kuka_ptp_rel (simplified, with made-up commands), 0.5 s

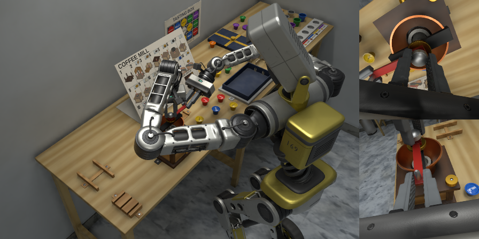R joints 88 10 -95 90 -41 31 -57, 364 206 190, -25 88 -41, 96 27 0, 14. L joints 107 74 -88 122 -75 103 -156, 340 299 206, -1 0 -100, 44 90 -1, 23. Torso joints 320. Base. Camera -490 832 1140, 59 -41 -70, -57 -82 0

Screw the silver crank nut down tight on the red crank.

R: PTP_REL {A1 -0.07, A2 0.02, A3 -0.03, A4 0.04, A5 -0.04, A6 -0.06, A7 -0.05}
R: GRIP(11.9)
L: PTP_REL {A1 -0.81, A2 -0.20, A3 0.78, A4 0.16, A5 -0.31, A6 0.34, A7 -7.78}
L: GRIP(0.0)
